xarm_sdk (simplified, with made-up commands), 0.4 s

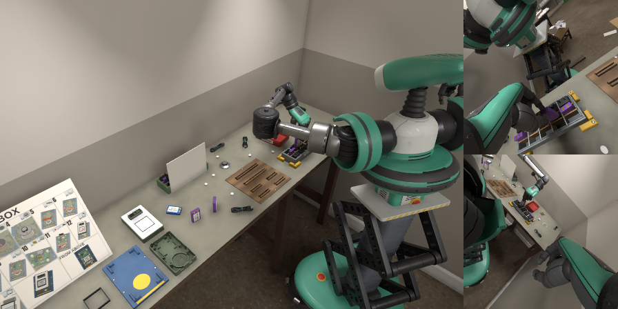R 211 -331 321, 1 0 -100, 71 71 0, 3, tips 15 34 124, 16 60 125, 6 43 74, -10 40 66, -22 39 60. L 426 192 111, -3 -2 -100, 86 51 -4, 0, tips 15 -36 124, 16 -58 126, 7 -45 63, -10 -42 56, -22 -42 50. Base. Camera -658 815 964, 76 -21 -62, -27 -96 0
right.set_servo_cartesian([211.4, -331.0, 321.4, 179.9, 0.4, 135.0])
right.set_gripper_position(29)
right.move_thumb(15.2, 33.6, 124.4)
right.move_index(15.8, 60.4, 125.3)
right.move_middle(6.2, 43.3, 73.8)
right.move_ring(-9.9, 40.0, 65.9)
right.move_little(-21.7, 39.2, 59.9)
left.set_servo_cartesian([426.0, 191.6, 110.7, -177.9, 0.1, 121.0])
left.set_gripper_position(0)
left.move_thumb(14.8, -36.4, 124.3)
left.move_index(15.7, -58.0, 125.6)
left.move_middle(6.8, -44.9, 63.0)
left.move_ring(-10.5, -42.4, 55.8)
left.move_little(-22.0, -41.7, 50.5)
base.move(0.0, 0.0, 0.0)

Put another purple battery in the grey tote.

right.set_servo_cartesian([211.2, -330.6, 321.8, 179.9, 0.4, 135.0])
right.set_gripper_position(28)
right.move_thumb(15.0, 34.2, 124.5)
right.move_index(15.7, 60.4, 125.3)
right.move_middle(6.6, 43.0, 73.7)
right.move_ring(-10.0, 39.9, 66.1)
right.move_little(-21.5, 39.3, 60.0)
left.set_servo_cartesian([424.8, 191.9, 103.3, -178.0, 0.3, 121.2])
left.set_gripper_position(2)
left.move_thumb(16.1, -51.5, 119.5)
left.move_index(18.1, -42.5, 119.8)
left.move_ring(-10.7, -42.6, 55.6)
left.move_little(-21.2, -40.9, 51.0)
base.move(0.1, -0.1, 0.0)
